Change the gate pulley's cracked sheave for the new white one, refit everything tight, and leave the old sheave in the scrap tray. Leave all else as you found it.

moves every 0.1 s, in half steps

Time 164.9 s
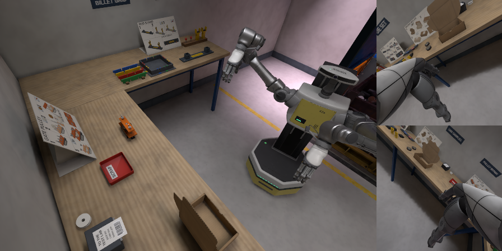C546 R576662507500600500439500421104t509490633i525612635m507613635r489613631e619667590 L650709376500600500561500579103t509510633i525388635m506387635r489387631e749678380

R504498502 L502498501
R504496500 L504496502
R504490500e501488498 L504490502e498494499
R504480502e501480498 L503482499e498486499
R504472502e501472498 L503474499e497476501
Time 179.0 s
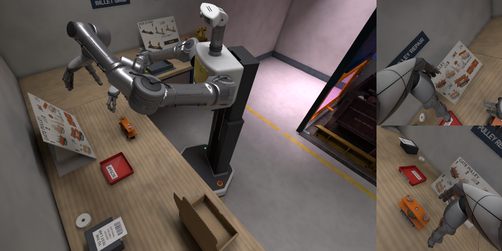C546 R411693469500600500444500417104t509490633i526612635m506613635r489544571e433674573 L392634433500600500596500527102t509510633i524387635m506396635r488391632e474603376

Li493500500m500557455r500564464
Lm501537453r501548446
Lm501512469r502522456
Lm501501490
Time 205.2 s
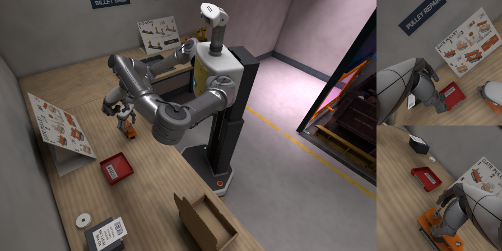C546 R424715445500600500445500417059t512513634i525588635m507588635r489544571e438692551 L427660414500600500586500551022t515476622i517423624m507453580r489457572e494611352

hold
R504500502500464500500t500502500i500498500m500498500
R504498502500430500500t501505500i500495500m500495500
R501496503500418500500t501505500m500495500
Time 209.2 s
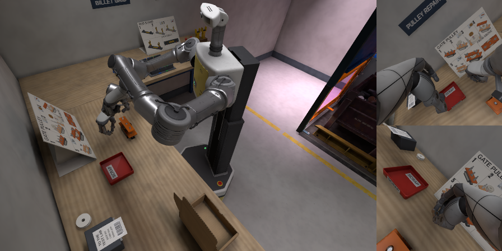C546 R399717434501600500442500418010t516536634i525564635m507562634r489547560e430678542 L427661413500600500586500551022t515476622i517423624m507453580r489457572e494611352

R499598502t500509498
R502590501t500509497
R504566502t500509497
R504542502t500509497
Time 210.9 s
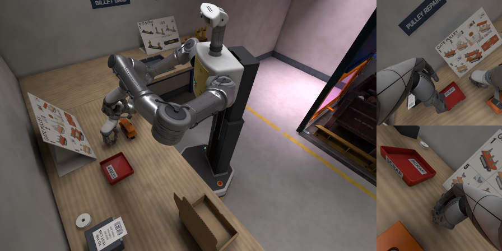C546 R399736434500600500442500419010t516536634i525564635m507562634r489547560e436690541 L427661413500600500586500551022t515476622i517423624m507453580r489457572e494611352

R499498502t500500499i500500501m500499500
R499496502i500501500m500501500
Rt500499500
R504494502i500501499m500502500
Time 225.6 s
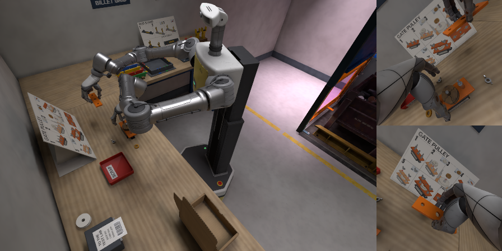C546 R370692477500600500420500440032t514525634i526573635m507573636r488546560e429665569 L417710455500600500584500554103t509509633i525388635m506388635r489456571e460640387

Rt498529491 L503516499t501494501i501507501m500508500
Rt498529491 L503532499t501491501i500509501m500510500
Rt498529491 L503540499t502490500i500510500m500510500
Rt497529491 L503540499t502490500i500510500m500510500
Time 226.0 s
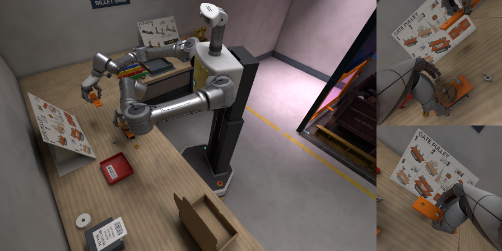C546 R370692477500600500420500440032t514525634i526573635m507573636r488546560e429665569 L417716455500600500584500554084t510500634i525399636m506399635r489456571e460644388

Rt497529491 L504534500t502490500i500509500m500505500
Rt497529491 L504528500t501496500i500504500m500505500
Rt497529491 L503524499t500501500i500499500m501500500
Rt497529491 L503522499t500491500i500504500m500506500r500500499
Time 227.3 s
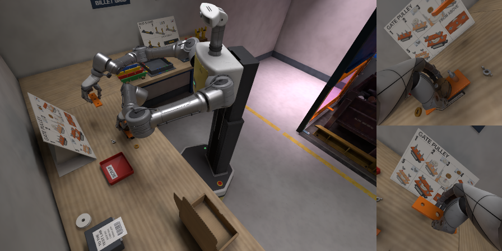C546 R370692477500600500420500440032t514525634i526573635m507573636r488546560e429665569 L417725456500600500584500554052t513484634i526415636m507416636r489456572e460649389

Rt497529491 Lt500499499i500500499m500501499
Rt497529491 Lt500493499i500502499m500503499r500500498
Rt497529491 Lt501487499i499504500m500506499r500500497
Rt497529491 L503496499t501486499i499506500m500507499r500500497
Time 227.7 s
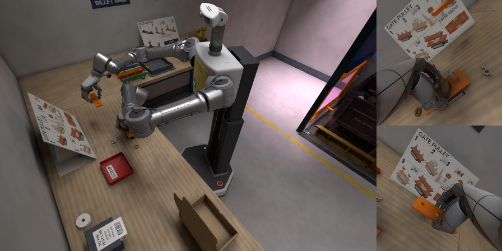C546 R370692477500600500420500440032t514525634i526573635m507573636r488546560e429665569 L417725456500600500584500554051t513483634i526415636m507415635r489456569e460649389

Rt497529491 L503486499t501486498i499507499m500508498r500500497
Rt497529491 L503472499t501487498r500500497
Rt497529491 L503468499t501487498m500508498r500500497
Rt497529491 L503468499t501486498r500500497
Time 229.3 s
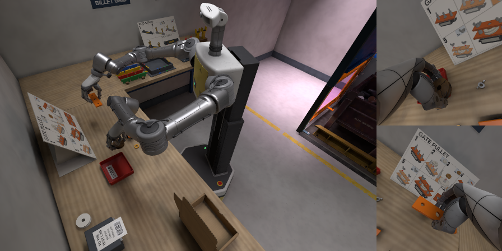C546 R371692477500600500420500440032t514525634i526573635m507573636r488546560e429665569 L416716411500600501561499579051t513483634i526416635m507416635r489454560e477640363

Rt496529491 L496530395498482499500t501486498
Rt496529491 L497530403500482500500t501486498
Rt496529491 L498522423499486502500t501486498e531520473
Rt496529491 L500514446499490502500t501486498e518516487
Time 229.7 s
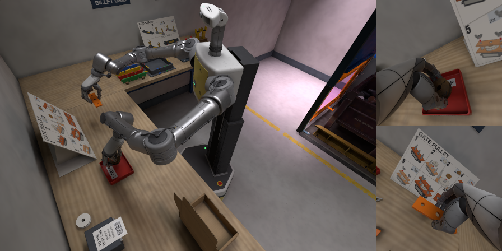C546 R371692476500600500420500440032t514525634i526573635m507573636r488546560e429665569 L415723392500600501552499586051t513483634i526416635m507416635r489454560e485643355

Rt496529491 L502506474t501486498
Rt496529491 Lt501486498
Rt496529491 Lt501486498
Rt496529491 Lt501486498
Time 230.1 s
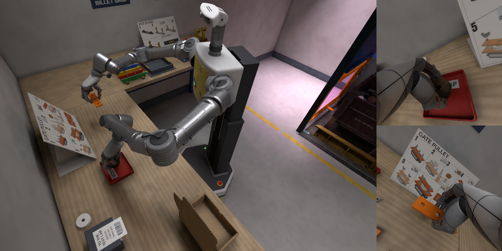C546 R371692477500600500420500440032t514525634i526573635m507573636r488546560e429665569 L415723389500600500551500586051t513483634i526416635m507416635r489454560e487643354

Rt496529491 Lt501486498
Rt496529491 Lt501486498
Rt495529491 L502506501t501486498
Rt495529491 L504522502t501486498
Rt495529491 L504536502t501486498
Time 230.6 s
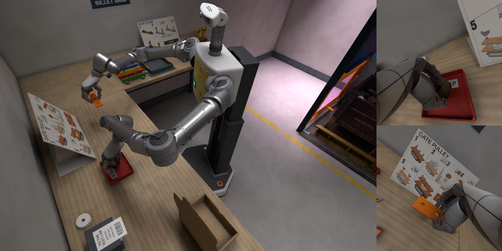C546 R371692476500600500420500440032t514525634i526573635m507573636r488546560e429665569 L415726390500600500551500586051t513483634i526416635m507416635r489454560e486645354

Rt495529491 L502540501t501486498
Rt495529491 L502536501t501486498
Rt495529491 L504528502t501486498
Rt495529491 L504516500t501486498
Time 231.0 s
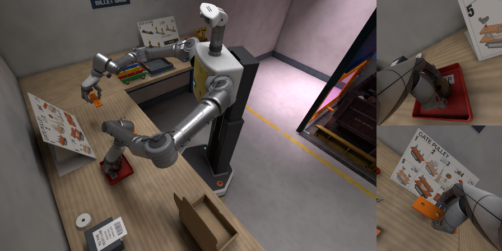C546 R370692476500600500420500440032t514525634i526573635m507573636r488546560e429665569 L415734390500600500551500586051t513483634i526416635m507416635r489454560e486649355

Rt495529491 Lt501486498
Rt495529491 Lt501486498
Rt495529491 L502498501t501486498
Rt495529491 Lt501486498
Rt495529491 Lt500493500i500503500m500504500
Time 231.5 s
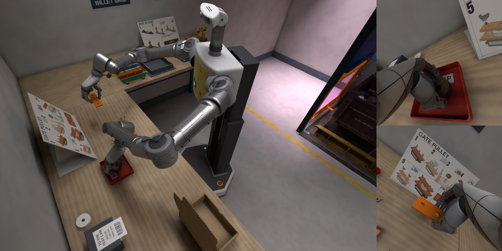C546 R371692477500600500420500440032t514525634i526573635m507573636r488546560e429665569 L415735389500600500551500586051t513483634i526416635m507416635r489454560e486650355

Rt495529491 L502496501t500499500i500500501m500500501
Rt495529491 L502494501t500501500i500499500m500499500
Rt495529491
Rt495529491 L504482502i500499499m500499499
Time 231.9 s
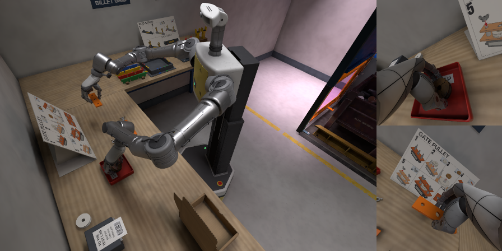C546 R371692476500600500420500440032t514525634i526573635m507573636r488546560e429665569 L415734390500600500551500586054t513485634i526415635m507415635r489454560e486650355

Rt495529491 L504458502t500501500i500499500m500499500
Rt495529491 L495444479500496500500t499505500i500495500m500495500r500500501
Rt495529491 L479448445500490500500i500495500m500494500r500502505
Rt495529491 L467464414500486500500r500501506
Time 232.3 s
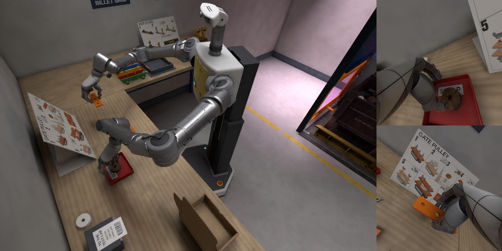C546 R371692477500600500420500440032t514525634i526573635m507573636r488546560e429665569 L411724382500600500546500589064t512490634i526410635m507409635r489455563e487644353

Rt495529491 L463482394500484500500r500501506
Rt495529491 L467494383500484500500r500501506
Rt495529491 L473502379499488502500
Rt494529491 L478506379499492502500r500501503
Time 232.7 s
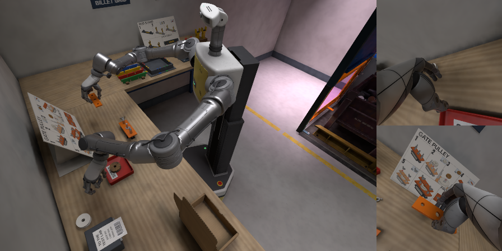C546 R370692476500600500420500440032t514525634i526573635m507573636r488546560e429665569 L403724356501600501537499593065t512490634i526409635m507408635r489456570e490643351

Rt494529491 L479506377499492502500
Rt494529491 L479506380499492502500
Rt494529491 L479508382499492502500
Rt494529491 L481508399496494503500
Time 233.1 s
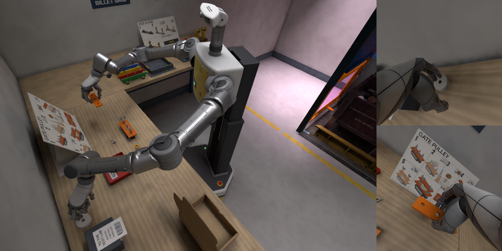C546 R371692476500600500420500440032t514525634i526573635m507573636r488546560e429665569 L398725330501600502531498595065t512490634i526409635m507408635r489457571e490646351

Rt494529491 L488506425496496503500
Rt494529491 L496502455
Rt494529491 L500498482
Rt494529491
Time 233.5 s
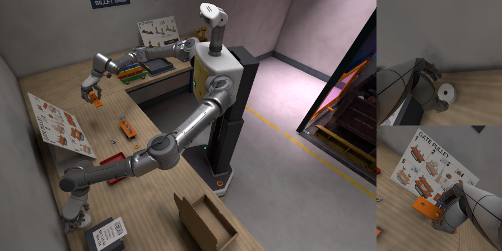C546 R371692476500600500420500440032t514525634i526573635m507573636r488546560e429665569 L396726321501600501530499595065t512490634i526409635m507408635r489457571e488648353

Rt494529491
Rt494529491
Rt494529491
Rt494529491 L503498504
Rt494529491
Rt494529491 L503496504
Rt494529491
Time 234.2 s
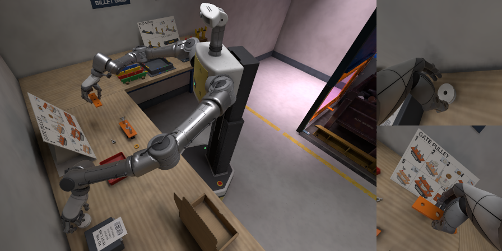C546 R371692476500600500420500440032t514525634i526573635m507573636r488546560e429665569 L396726321500600500530500595065t512490634i526409635m507408635r489457571e488648353

Rt494529491
Rt494529491
Rt494529491 L503500504
Rt494529491 L505516503500498500500
Rt494529491 L510534503
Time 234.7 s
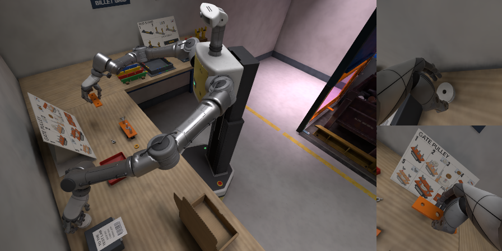C546 R371692476500600500420500440032t514525634i526573635m507573636r488546560e429665569 L396729321500600500529500596065t512490634i526409635m507408635r489457571e488649354

Rt494529491 L508540502
Rt493529491 L505538503499500502500
Rt493529491 L503520504
Rt493529491
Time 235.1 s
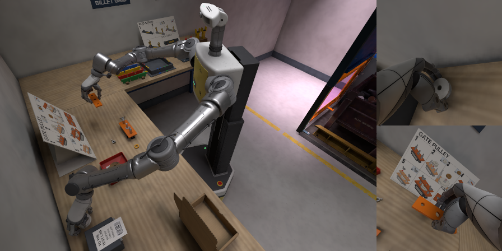C546 R371692476500600500420500440032t514525634i526573635m507573636r488546560e429665569 L397736321500600500529500596065t512490634i526409635m507408635r489457571e487653355

Rt493529491 L503496504
Rt493529491
Rt493529491 Lt500499500i500502500m500502500
Rt493529491 Lt501495500i500506500m500505500
Rt493529491 Lt501492500i500509500m500508500
Rt493529491 Lt502490500i500510500m500510500
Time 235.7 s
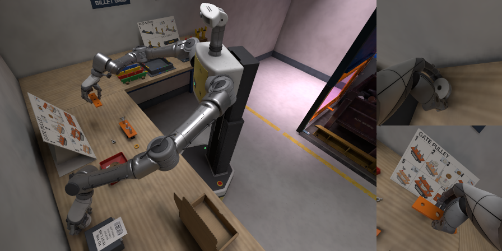C546 R371692476500600500420500440032t514525634i526573635m507573636r488546560e429665569 L397736321500600500529500596055t513486634i526415635m507413635r489457571e487653355

Rt493529491 Lt501491500i500505500m500505500
Rt493529491 Lt500498500i499500500m500500499
Rt493529491 Lt500493499i499502500m500502499r500500499
Rt493529491 Lt501488498i499505499m500505499r500500497
Rt493529491 L504492502t501487498i499507499m500506499
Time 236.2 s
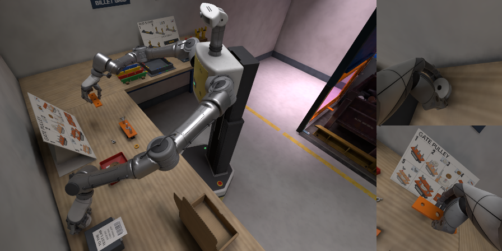C546 R371692476500600500420500440032t514525634i526573635m507573636r488546560e429665569 L397736321500600500529500596052t513484634i526416635m507415635r489457570e487653355

Rt493529491 L504470502t501487498i499509499m500508499r500500497
Rt493529490i498485495 L504446506t501487498r500500497
Rt493529490 L505434530500504500500t501487498r500500497
Rt493529490m500486494 L507436557500508500500t501486498i499507499r500500497
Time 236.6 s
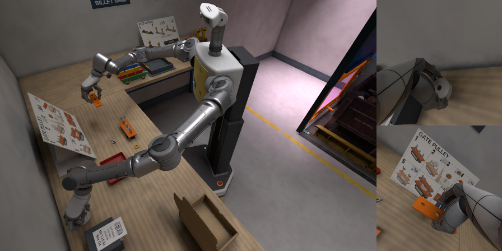C546 R371692476500600500420500440032t514524634i525572635m507573636r488546560e429665569 L397727324499600500530500595051t513484634i526417635m507417635r489457566e489647352

Rt493532490i498485495m500486494 L509450585500512500500t501486498r500499497
Rt494533489i498484495m499485494 L511466608501516498500t501486498r500499497
Rt494534488 L511474617501518498500t500486498
Rt494534488 L511474617501518498500t500486498r500499498e490492506
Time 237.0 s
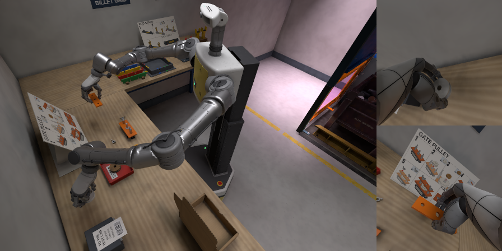C546 R371692476500600500420500440032t514524634i526572635m508573635r488546560e429665569 L399719345499600499541501591051t513484634i526417635m507417635r489456562e492640349

Rt494534489 L512474618501516498500t500486498e487494509
Rt494533489 L512474618501516498500t500486498r500498499
Rt494533489 L511476617501518498500t500486498
Rt493532489 L512478618501518498500t500486498
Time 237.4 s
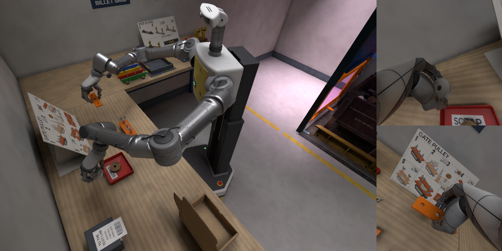C546 R371692476500600500420500440032t514524634i526572635m507573635r488546560e429665569 L402713370499600499552501585051t513484634i526417635m507417635r489454561e490638351

Rt493532489i498485495m499486494 L514480619501518498500t500486498
Rt493532489 L514482619501518498500t500486498
Rt493532490 L517486618503516499500t500486498
Rt493532490 L520490617503516499500t500486498
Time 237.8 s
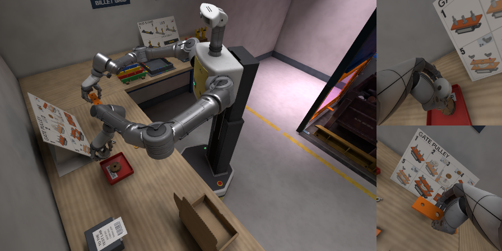C546 R371692476500600500420500440032t514524634i526572635m507573635r488546560e429665569 L405710396499600500563501578051t513484634i526417635m507417635r489454561e483636357

Rt493532489 L521492618501518498500t500486498
Rt493532490 L522494616501518498500t500486498
Rt493532490 L522494616501518498500t500486498
Rt493532489 L522494616501518498500t500486498
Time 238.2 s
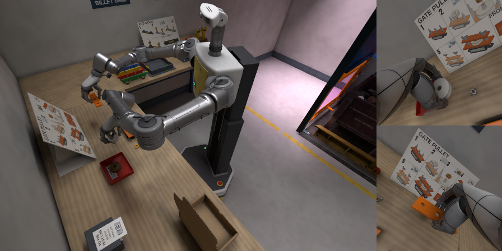C546 R371692477500600500420500440032t514524634i526572635m507573635r488546560e429665569 L410709422500600500573500568051t513484634i526417635m507417635r489454561e473637367

Rt493532489 L523496614500516500500t500486498
Rt493532489 L523496614500516500500t500486498e454518569
Rt493533489 L524496613501518498500t500486498
Rt493533489m499485494 L521500600503516499500t500486498
